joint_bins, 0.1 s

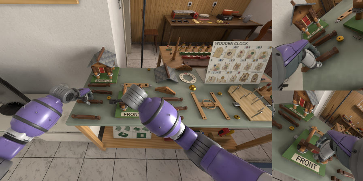R joints 51 9 -51 108 -1 -95 53, 475 22 88, 3 2 -100, 100 -2 3, 23, tips 15 28 124, 24 67 125, 6 66 125, -10 41 66. L joints 41 44 -26 92 34 -57 22, 538 301 19, 0 0 -100, -100 3 0, 14, tips 15 -32 125, 24 -61 125, 7 -60 126, -10 -40 66. Torso joints 466. Base. Head 0 48. Camera 148 0 552, 67 0 -74, 0 -100 0

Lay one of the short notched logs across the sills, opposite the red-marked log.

128 128 128 128 128 128 128 63 128 128 128 128 128 128 128 128 128 128 128 128 128 128 128 128 128 128 128 32 128 126 127 128 125 128 128 130 128 128 128 128 128 128 128 128 128 128
